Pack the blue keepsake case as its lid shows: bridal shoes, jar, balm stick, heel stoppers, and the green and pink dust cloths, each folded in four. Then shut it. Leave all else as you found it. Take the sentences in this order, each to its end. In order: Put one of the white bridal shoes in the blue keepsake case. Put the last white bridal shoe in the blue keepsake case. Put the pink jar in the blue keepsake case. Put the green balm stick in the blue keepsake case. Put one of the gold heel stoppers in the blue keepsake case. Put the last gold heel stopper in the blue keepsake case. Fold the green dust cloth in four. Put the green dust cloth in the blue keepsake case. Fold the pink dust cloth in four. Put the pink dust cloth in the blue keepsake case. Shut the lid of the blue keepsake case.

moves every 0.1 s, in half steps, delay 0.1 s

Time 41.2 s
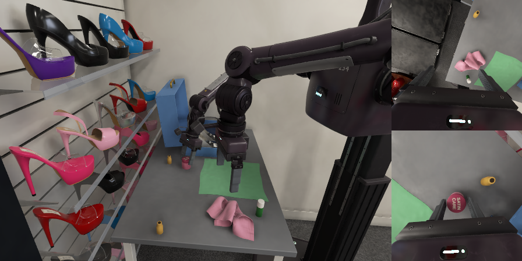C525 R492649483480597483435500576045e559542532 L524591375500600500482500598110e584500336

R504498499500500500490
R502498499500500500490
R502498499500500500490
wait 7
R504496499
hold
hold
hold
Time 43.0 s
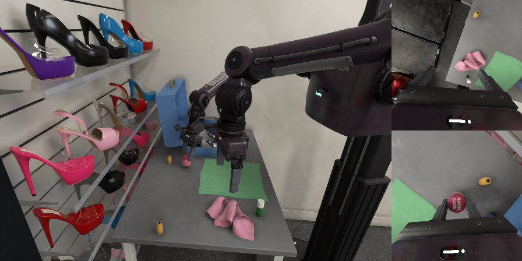C525 R493642483480597483435500576043e560540534 L524591375500600500482500598110e584500336

R529400509
R534400513500498500500
R535406520
R531416527502496499500
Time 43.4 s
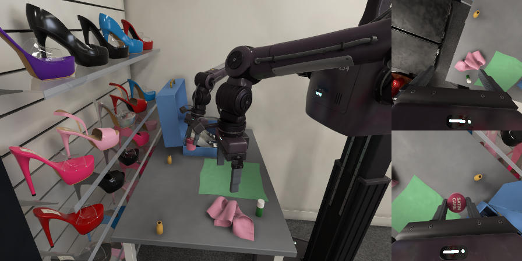C525 R499621486480596483434500576043e566531543 L524591375500600500482500598110e584500336

R527432541
R525446557500494500500
R522464573500492500500
R518478587500492500500
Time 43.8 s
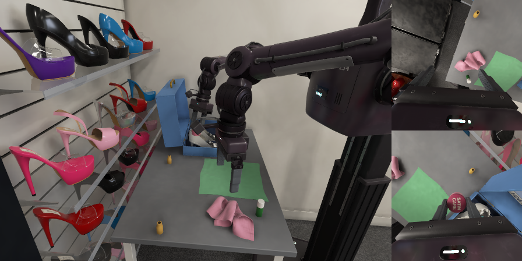C525 R504608497480597483432499573043e576527551 L524591375500600500482500598110e584500336

R515492596500492500500
R515496601500492500500
R515498603500492500500
R514498603500492500500
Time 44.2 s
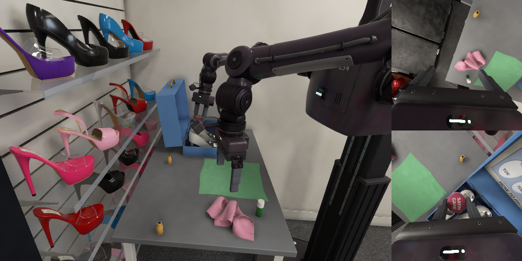C525 R507606518482596481427500569043e587528557 L524591376500600500482500598110e584500336

R514498603502490499500
R515498603502490499500
R515498601500492500500
R512502600500492500500
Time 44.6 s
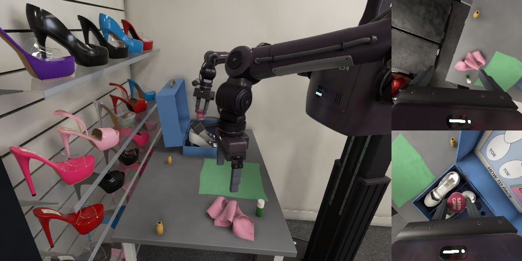C525 R510606541484597480423500563043e594529560 L524591375500600500482500598110e584500336

R507512591503492501500
R500526578503492501500e476494492
R491546563502494499500
R481560547500496500500
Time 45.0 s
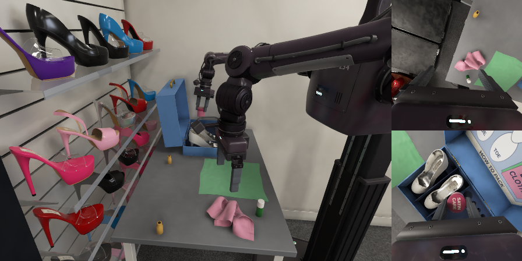C525 R510611561485597479419500559043e593529560 L524591376500600500482500598110e584499336

R475580532
R472586523503498501500
R476572515e440528462
R484550508e453524468
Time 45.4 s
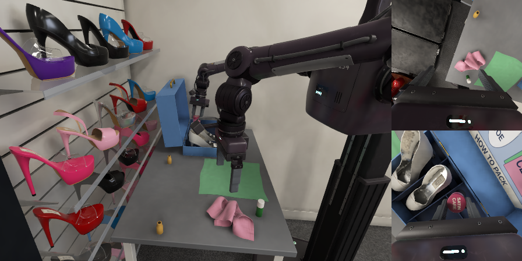C525 R504629568486597479418500557043e581533554 L524591375500600500482500598110e584499336

R492522503e471516478
hold
hold
hold
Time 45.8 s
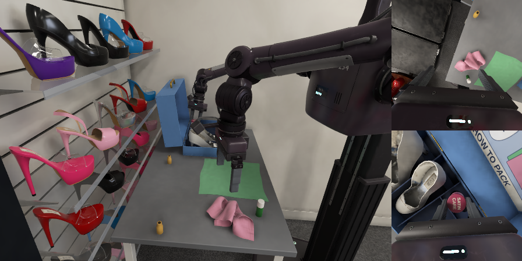C525 R502634569485597479418500557043e575535550 L524591375500600500482500598110e584499336

hold
hold
hold
hold
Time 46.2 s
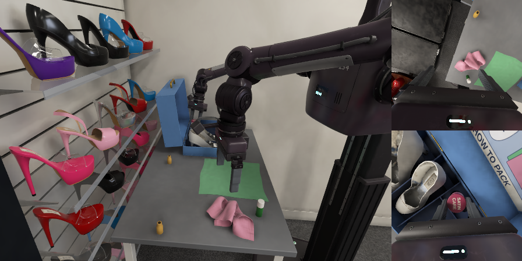C525 R502634569485597479418500557043e575535550 L524591375500600500482500598110e584499336

R503496497
R503496497
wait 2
R505508496498500501500
R505518496
R505522496498500501500
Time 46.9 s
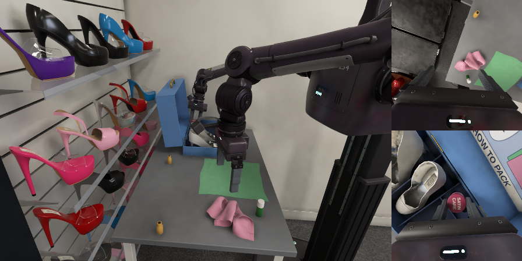C525 R502635569485597479418500557043e575536550 L524591375500600500482500598110e584499336

R503520497
R503514497499500503500
R503508497
R504508499
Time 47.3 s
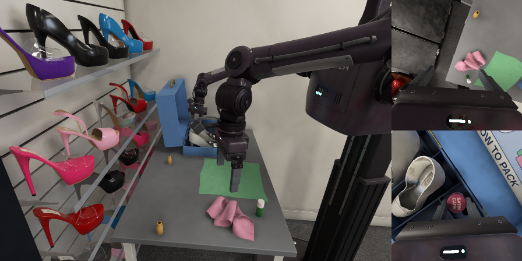C525 R502640569485596477418500557043e574539549 L524591375500600500482500598110e584499336

R504514499
R504522499
R503526497
R503522497
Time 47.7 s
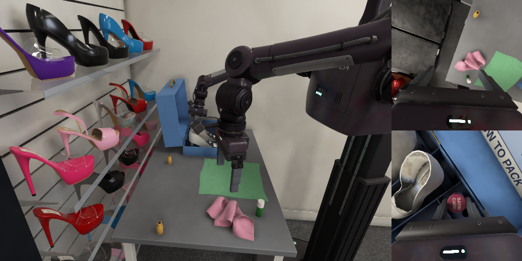C525 R502643569484596477418500557043e573541547 L524591375500600500482500598110e584499336

R506514498
hold
hold
R504496499
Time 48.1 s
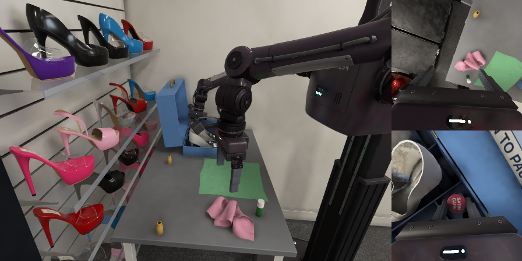C525 R502647569484596477418500557043e572544546 L524591375500600500482500598110e584499336

hold
R503498497
R503498497500500500510
R503496497500500500508
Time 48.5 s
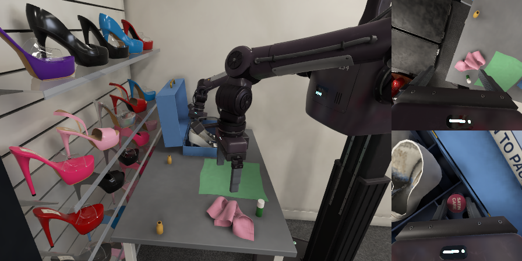C525 R502648569484596477418500557043e571544545 L524591375500600500482500598110e584499336

hold
hold
R506494498
R506478498
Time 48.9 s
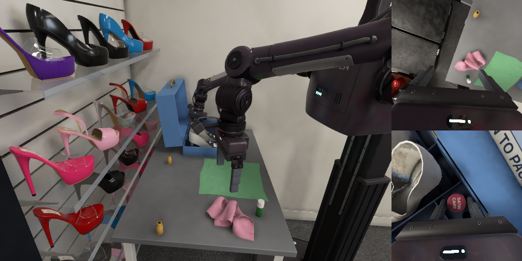C525 R502647569484596477418500557051e571544545 L524591375500600500482500598110e584499336

R504458499
R503432497
R508416493
R525414480500498500500
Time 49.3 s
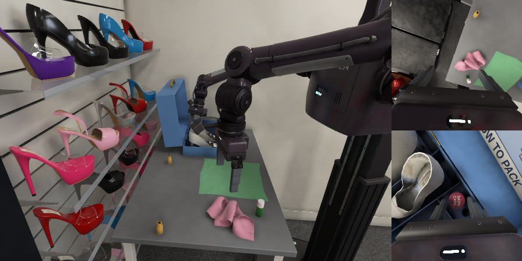C525 R502639569484596477418500557051e574539549 L524591375500600500482500598110e584499336

R545420467500494500500
R558428454500492500500
R562438442500490500500
R559454428500488500500
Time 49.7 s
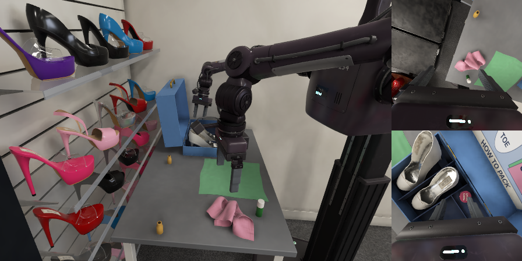C525 R510622563485596477416499554051e590531558 L524591375500600500482500598110e584499336

R551470416499486498500
R544484404499482498500
R541494396499480498500
R541500396500480500500
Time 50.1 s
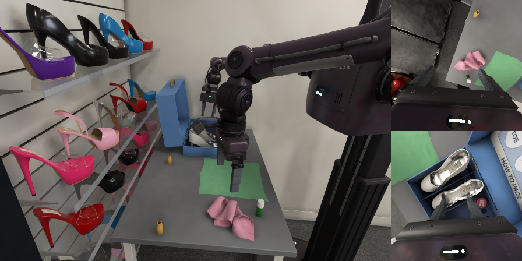C525 R521615545487596476410499545051e602530562 L524591375500600500482500598110e584499336

R541500396500480500500
R542498398498482501500
R540498397498482501500
R540498397500480500500
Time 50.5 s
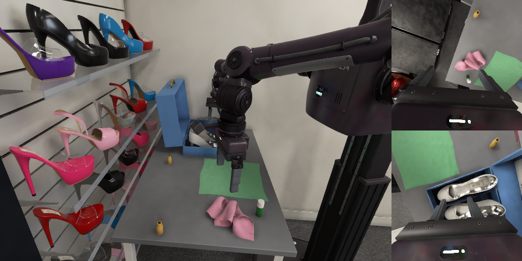C525 R530615523491596475405499531051e605530563 L524591375500600500482500598110e584499337

R539498395499480498500
R540500397499482498500
R540498397500482500500
R541498396500480500500e442494480 Le497504503
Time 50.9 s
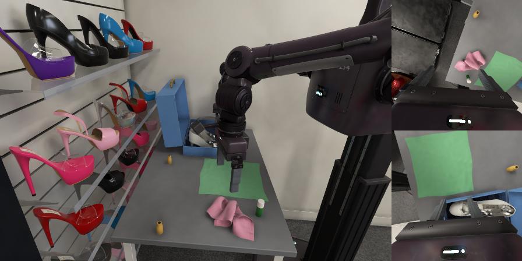C525 R538615500495596474401500517051e599530562 L524591375500600500482500598110e584499337

R540498397500480500500
R538496397500482500500
R542500398500482500500
R541500396500480500500
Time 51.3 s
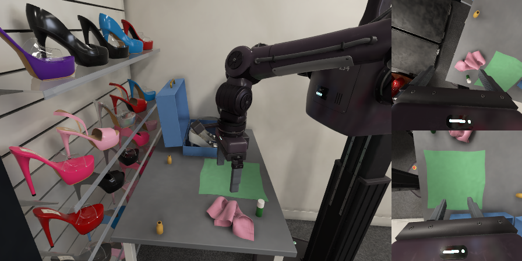C525 R546615478499597474400500503051e585529556 L524591375500600500482500598110e584500337

R540498397500480500500
R540498397500482500500e411492423
R540498399500482500500
R540498399500480500500
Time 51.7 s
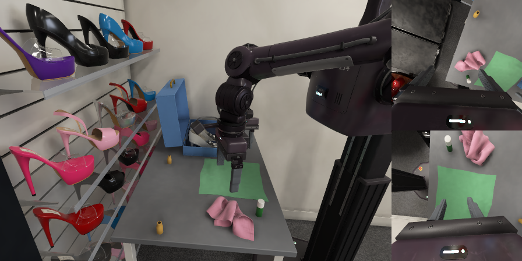C525 R555615455503597474401500488051e566528543 L524591375500600500482500598110e584500337

R541498396498480501500
R540498399498482501500
R539500401500482500500e449504387
R531508404500482500500e462504386
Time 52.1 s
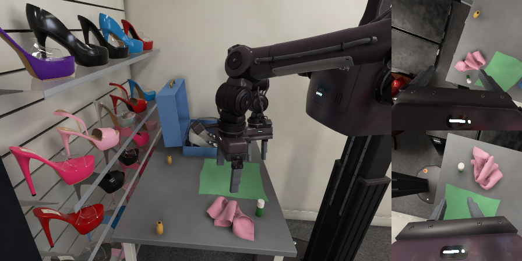C525 R563615433506597475403500474051e551529521 L524591375500600500482500598110e584500337

R521520410500482500500e473510395
R503542425500484500500
R485558440500488500500
R477556459498492501500
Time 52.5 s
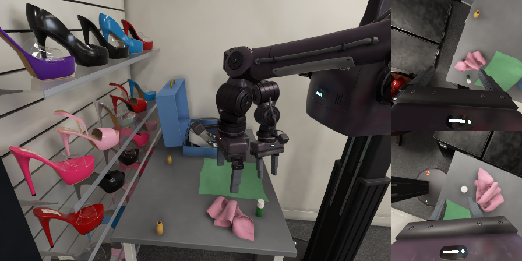C525 R567620413510597477408500461051e544532498 L524591375500600500482500598110e584500336

R480544473498494501500
R490524489
R499506498
hold
